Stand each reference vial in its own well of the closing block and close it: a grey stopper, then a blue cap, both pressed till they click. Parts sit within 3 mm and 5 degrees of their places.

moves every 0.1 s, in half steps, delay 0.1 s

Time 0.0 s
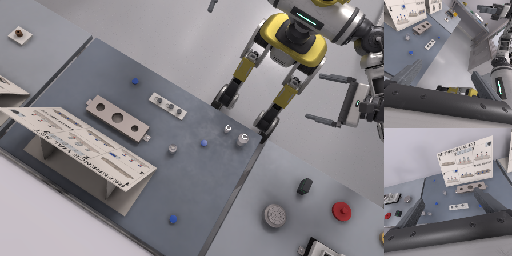C567 R519672411468552421410510542110e525678517 L610690355422545544529464589110e695722345

hold
B504500506
B513500521
B523501538
R498502493 L500502494 B529501547
B528501545
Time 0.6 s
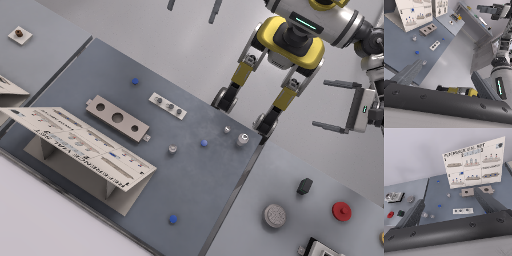C567 R519672392476552418406510533110e515678498 L616690345418545536520464591110e701722344

B520501532
hold
R502498507 L501498504
L498498506
hold
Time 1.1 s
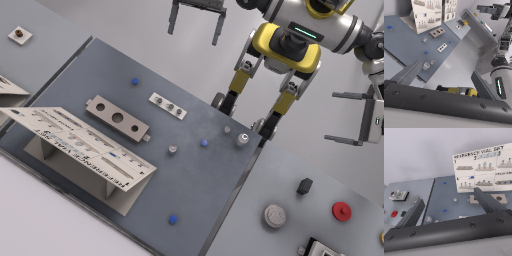C567 R520672382481552417405510528110e510678487 L619690340416545531515464592110e704722344

hold
hold
R500500500
hold
hold
hold
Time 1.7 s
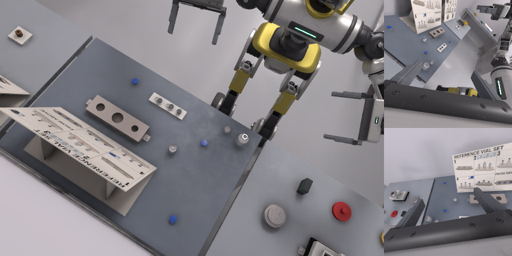C567 R520672382481552417405510528110e510678487 L619690340416545531515464592110e704722344

hold
R497502501
R491508501501502498500
R480516501500506494500
R471524502501508492500
R466532505502508490500e490538503
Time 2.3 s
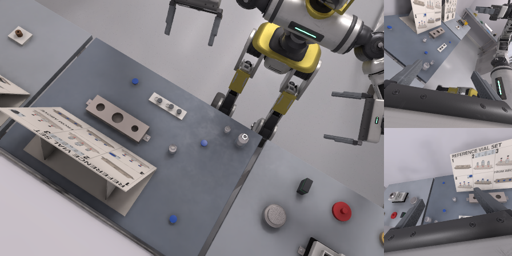C567 R517675382480553418406513532110e509682487 L619690340416545531515464592110e704722344

R463542503503508486500e491542501
R462552499502510484500e489552496
R465564496504510482500e487558489
R474572490507508481500e488562485
R483580483507506481500e485568476
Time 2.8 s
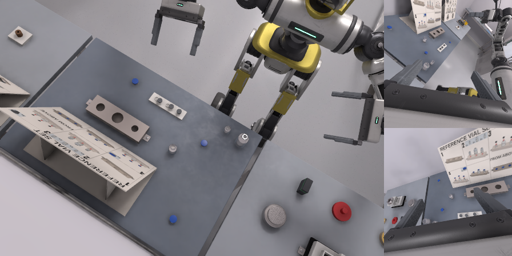C567 R507693381483559421413528540110e506696485 L619690340416545531515464592110e704722344

R494588475509502482500e489570466
R511590464511498483500e490568452
R526592456512496483500e492566440
R544588448514492486500e495564432
R563584444514488490500
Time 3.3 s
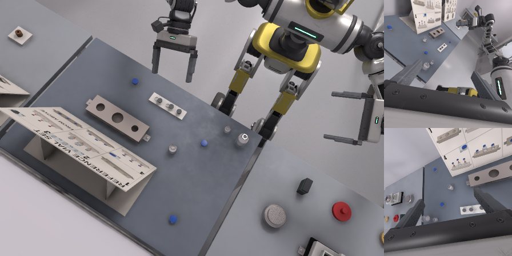C567 R512715371494569427416536541110e503715471 L619690340416545531515464592110e704722344

R579576441513484494500
R590568441514480497500e506540413
R599558444512478502500e511528410
R606548449512478509500e515520407
R607540456511476510500e522516406
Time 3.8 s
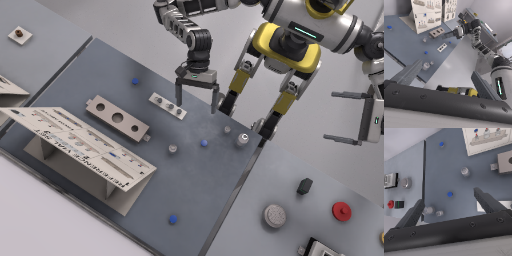C567 R537733355507577437410532529110e506726446 L619690340416545531515464592110e704722344

R603534463508476513500e523506413
R598528470506478517500e523496419
R592522476504478518500e525490424
R583518483502480518500e526490435
R570516489501482520500e525488443
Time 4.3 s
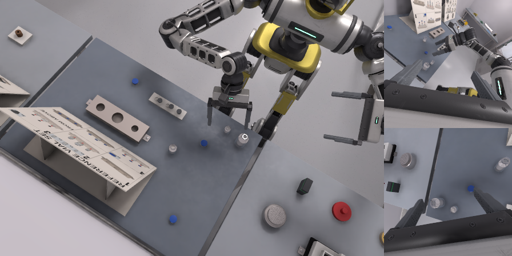C567 R563740347506582443402515511110e512725424 L619690340416545531515464592110e704722344

R558512491500484517500e527486448
R549510494501488515500e522484457
R537508497500490513500e515488469
R527504497498492510500e513488477
R515502499
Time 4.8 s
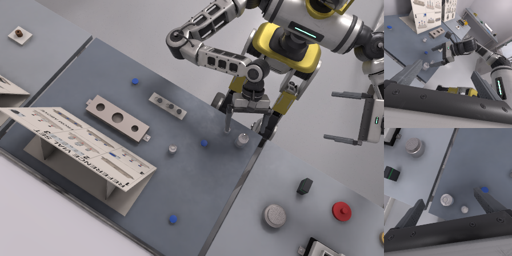C567 R575743346501582443400501499110e518721414 L619690340416545531515464592110e704722344

R506500500499498502500
hold
R500500500
hold
R500502500500500500460
R503522497500500500460
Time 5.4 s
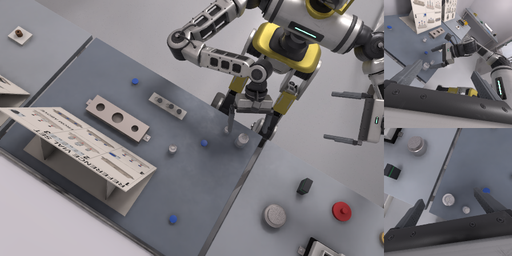C567 R576743346501582443400500499101e518721413 L619690340416545531515464592110e704722344

R506550494500498500460
R510566491500498500489
R510570491500498500500
R508566495
R503560497500498500487
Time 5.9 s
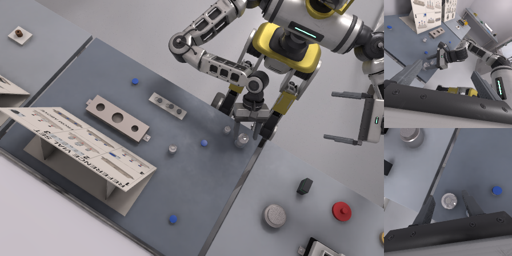C567 R578759343501582443400500497060e520729416 L619690340416545531515464592110e704722344

R500544500
R499526502
R500510500
hold
R500500500
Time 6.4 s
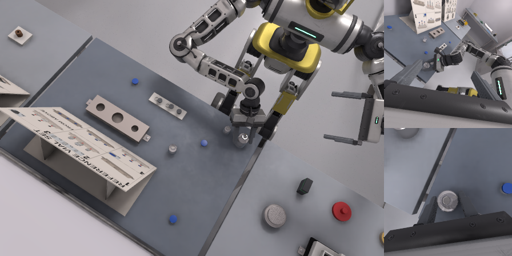C567 R578766343502582443400500496047e520732417 L619690340416545531515464592110e704722344

R500500500500500500487
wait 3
R500500500500500500494
hold
hold
R497472501500506500492
R490442503500514500500
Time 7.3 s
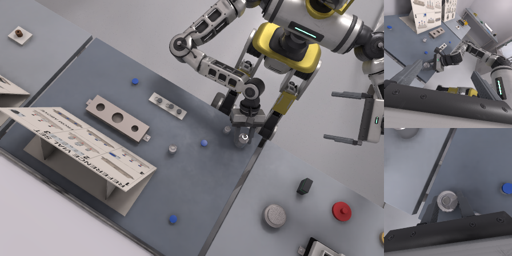C567 R578765344501583444400500497038e520732417 L619690340416545531515464592110e704722344

R470426506500520500500
R444428514500522500500
R414454520500524500500
R396484524500524500500
R389500525500524500500
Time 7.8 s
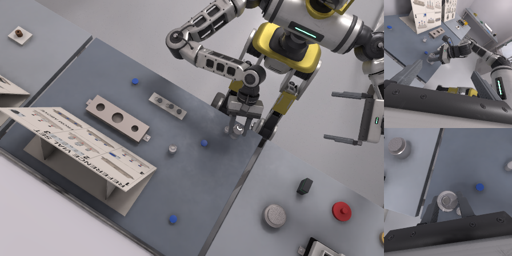C567 R563750347491582444401500517038e513725423 L619690340416545531515464592110e704722344

R388500527500524500500
R388502527500524500500
R389502525500524500500e470476572
R389504525502526501500
R388502527502526501500
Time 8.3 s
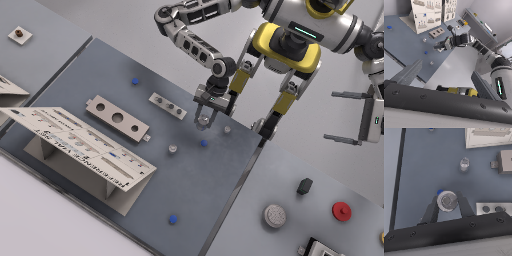C567 R530750355477583448409500541038e504720443 L619690340416545531515464592110e704722344

R390504528500524500500
R390502528499524502500
R388504527499524502500
R389504525500524500500
R389504525500524500500
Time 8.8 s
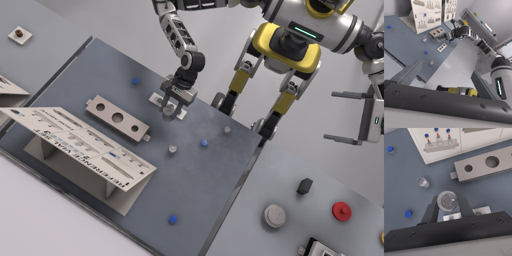C567 R502751362467583454419500559038e502715457 L619690340416545531515464592110e704722344

R390506528500524500500
R392510529499524502500
R397512526499524502500
R430516517500518500500
R465518509500510500500
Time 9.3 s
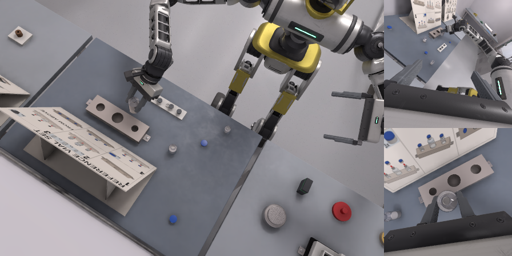C567 R473754369458583463434500575038e502714462 L619690340416545531515464592110e704722344

R489512502
hold
hold
hold
R476502472e499502468
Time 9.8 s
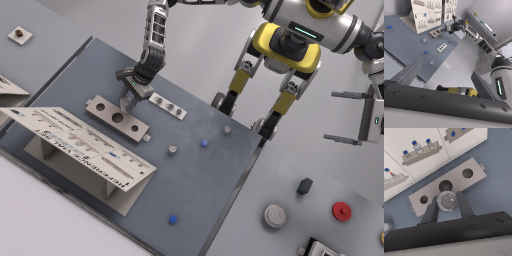C567 R471756370456582464436500577038e502714462 L619690340416545531515464592110e704722344

R453506447
R461510454
R480512478
R492512493
R499518497
